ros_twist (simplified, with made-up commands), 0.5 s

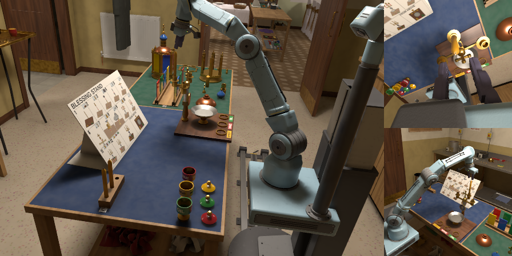R 567 -285 398, 20 -6 -98, -29 -96 0, 30. Base. Camera 331 1065 731, 9 -87 -48, -99 -14 6

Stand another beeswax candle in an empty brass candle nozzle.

twist: {linear: {x: 0.029, y: 0.227, z: 0.015}, angular: {x: 0.00, y: -0.01, z: 0.10}}
gripper: {position: 0.030}
cmd_vel: {linear: {x: 0.000, y: 0.000}, angular: {z: 0.000}}
